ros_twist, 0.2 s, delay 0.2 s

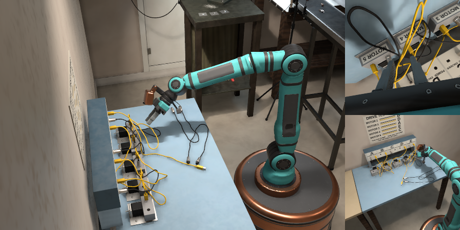R 751 -147 114, 76 16 -64, 8 94 32, 32. Base. Camera 1071 1379 1283, -22 -77 -59, -95 31 -4

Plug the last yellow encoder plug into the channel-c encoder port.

twist: {linear: {x: -0.079, y: 0.178, z: -0.006}, angular: {x: 0.57, y: 0.92, z: -0.06}}
gripper: {position: 0.032}
cmd_vel: {linear: {x: 0.000, y: 0.000}, angular: {z: 0.00}}
